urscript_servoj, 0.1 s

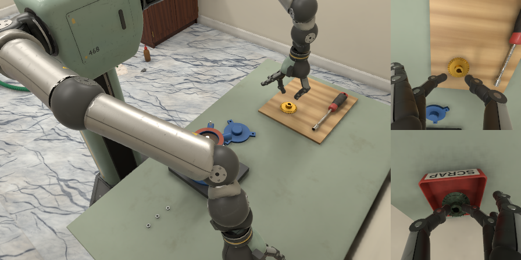R joints 95 7 -126 38 -55 16 48, 805 -191 62, 35 -4 -94, 11 99 0, 18, tips 0 -18 145, 23 78 145, 0 17 146, -23 77 145. L joints 115 51 -131 88 -69 15 -55, 562 410 80, 1 1 -100, 100 0 1, 34, tips 0 27 145, 23 -99 132, 0 -25 147, -23 -99 132. Torso joints 703. Base. Camera 869 -401 761, -48 49 -73, 75 66 -5
servoj([1.6625, 0.1213, -2.2006, 0.6622, -0.9524, 0.2779, 0.8291]) # right
rq_move(220) # right
set_thumb([0.000, -0.018, 0.145]) # right
set_index([0.023, 0.078, 0.145]) # right
set_middle([0.000, 0.017, 0.146]) # right
set_ring([-0.023, 0.077, 0.145]) # right
servoj([2.0001, 0.8896, -2.2813, 1.5372, -1.2060, 0.2627, -0.9649]) # left
rq_move(187) # left
set_thumb([0.000, 0.027, 0.145]) # left
set_index([0.023, -0.099, 0.132]) # left
set_middle([0.000, -0.025, 0.147]) # left
set_ring([-0.023, -0.099, 0.132]) # left
set_torso([0.703])
set_base([0.000, 0.000, 0.0000])

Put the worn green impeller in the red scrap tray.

servoj([1.6334, 0.1152, -2.2019, 0.6456, -0.9333, 0.2673, 0.8274]) # right
rq_move(250) # right
set_thumb([0.000, 0.001, 0.136]) # right
set_index([0.023, 0.079, 0.145]) # right
set_middle([0.000, -0.013, 0.131]) # right
servoj([2.0004, 0.8903, -2.2812, 1.5382, -1.2060, 0.2622, -0.9647]) # left
rq_move(185) # left
set_index([0.023, -0.102, 0.129]) # left
set_ring([-0.023, -0.102, 0.129]) # left
